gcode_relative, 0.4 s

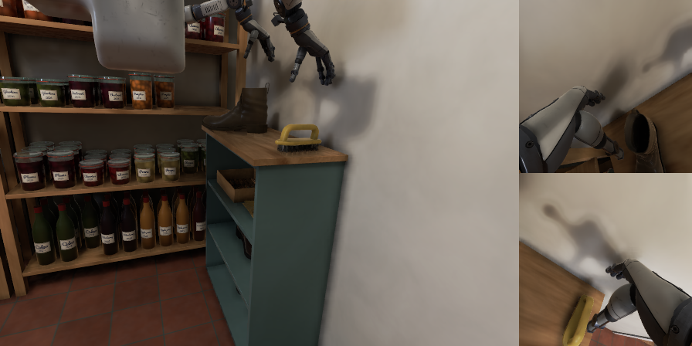R 477 -73 1018, 0 1 -100, 100 0 0, 96, tips 15 -12 123, 21 106 124, 4 106 125, -13 107 122, -28 104 102. L 453 286 1107, 0 0 -100, -100 0 0, 96, tips 15 12 123, 21 -106 124, 4 -106 125, -13 -107 122, -28 -104 102. Camera -22 -865 982, 39 88 -29, 92 -39 6

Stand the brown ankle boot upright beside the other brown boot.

T2 G91 G1 X-0.1 Y-0.5 Z-0.3 A0.3 B0.1 C-0.2 S96.0
